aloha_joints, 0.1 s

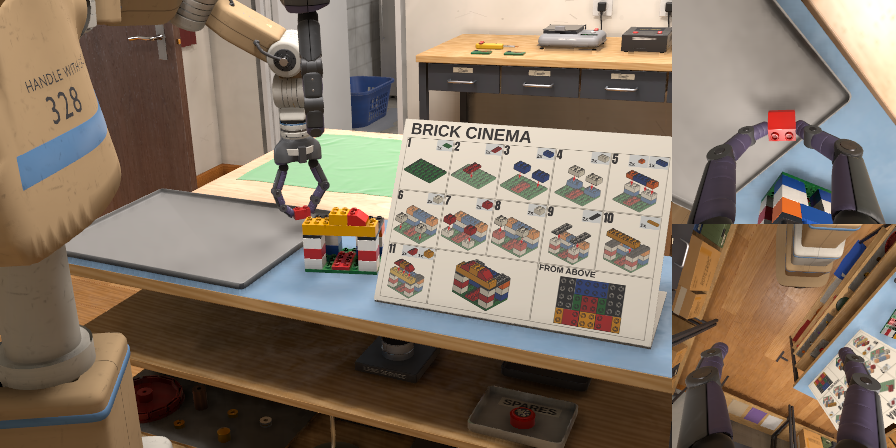R joints 137 14 -110 91 -84 44 71, 375 -163 410, 0 0 -100, 0 100 0, 126, tips 0 -74 146, 0 74 147. L joints 86 62 -122 71 -54 9 -62, 353 550 46, 0 0 -100, 96 27 1, 25, tips 0 19 145, 0 -23 146. Torso joints 636. Base. Camera 362 -989 594, 3 93 -36, 100 -6 -5
[1.494, 1.079, -2.134, 1.233, -0.948, 0.154, -1.076, 0.20, 0.000, 0.019, 0.145, 0.000, -0.023, 0.146, 2.384, 0.244, -1.915, 1.586, -1.459, 0.776, 1.247, 1.00, 0.000, -0.074, 0.146, 0.000, 0.074, 0.147, 0.636, 0.000, 0.000, 0.000]

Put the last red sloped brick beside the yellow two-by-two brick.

[1.552, 1.102, -2.070, 1.359, -1.055, 0.088, -0.852, 0.08, 0.000, -0.010, 0.130, 0.000, 0.022, 0.120, 2.383, 0.245, -1.915, 1.586, -1.459, 0.776, 1.246, 1.00, 0.000, -0.074, 0.146, 0.000, 0.074, 0.147, 0.636, 0.000, 0.000, 0.000]
